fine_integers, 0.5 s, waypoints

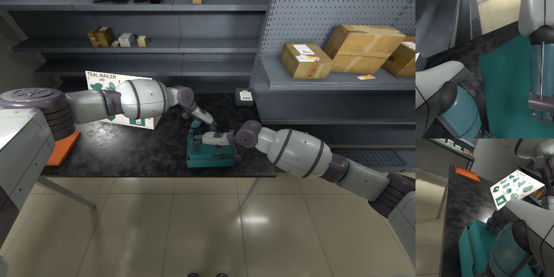R 581 8 836, 0 25 -97, 45 87 22, 99, tips 15 1 153, 30 121 155, 6 121 154. L 723 32 813, -13 16 -98, -24 95 19, 102, tips 20 4 153, 28 -118 155, 6 -119 155. Base. Head 0 52. Camera 166 0 1476, 62 0 -78, 0 -100 0
58104,751,83618,-7043,-29779,-3757,9945,1511,135,15278,2950,12147,15456,562,12093,15405,72338,3208,81330,3876,-29920,-2625,10158,2003,359,15312,2813,-11752,15492,579,-11925,15467,0,0,0,-4,9019

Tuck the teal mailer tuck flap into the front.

57250,712,80862,-6920,-29773,-3770,10627,2285,-672,15362,3068,11965,15477,550,12111,15500,72247,3093,80984,3751,-29897,-2568,8731,2121,-230,15426,3000,-11580,15548,578,-11840,15468,-23,0,-1,-2,9019
